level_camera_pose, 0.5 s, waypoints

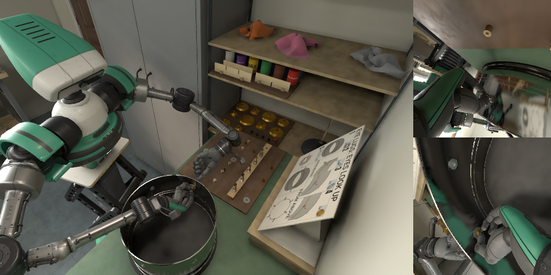R -58 721 501, 46 1 89, 31 94 -17, 2, tips 18 34 105, 18 58 107, 6 44 71, -10 40 63, -21 39 57. L -33 718 540, -48 0 -88, 62 -70 -34, 0, tips 16 -39 124, 16 -53 125, 7 -45 62, -10 -43 56, -22 -42 51. Base. Camera 833, 0 68 73, 100 0 0
R486680375546501589531594483002t500500500i500500500m500500500r500500500l500500500 L492680385452500412562430466000t500500500i500500500m500500500r500500500l500500500 B500500500

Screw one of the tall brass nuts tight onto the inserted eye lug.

R485680376546500589489599505001t501507497i501492496m500500495r500500495l500500497 L492680385453500412496400503000t500488495i503513494m500501501 B500500499
